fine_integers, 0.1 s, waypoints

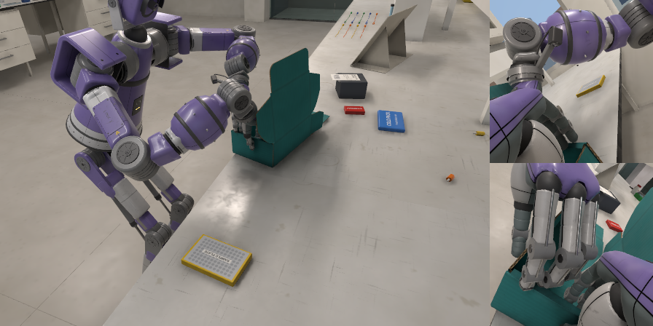R 511 -68 957, 0 0 -100, 33 95 0, 13, tips 16 33 123, 24 60 124, 4 63 124, -13 63 123. L 439 -33 987, 18 -36 -92, -38 83 -40, 40, tips 15 -18 124, 21 -74 126, 4 -73 125, -12 -75 122. Base. Camera 807 -912 1479, -31 78 -55, 94 35 -2
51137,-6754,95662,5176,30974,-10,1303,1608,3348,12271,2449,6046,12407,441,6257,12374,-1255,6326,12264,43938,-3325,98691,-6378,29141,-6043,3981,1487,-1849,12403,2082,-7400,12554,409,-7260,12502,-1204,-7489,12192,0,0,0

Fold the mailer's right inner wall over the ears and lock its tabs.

51043,-6913,95607,5151,31023,112,0,2000,6896,10487,1973,3770,11424,448,5091,11948,-1152,5642,11937,43793,-3372,97611,-6494,29381,-5761,3785,1419,-1945,12394,2080,-7375,12553,463,-7153,12689,-1205,-7479,12192,-21,21,-4
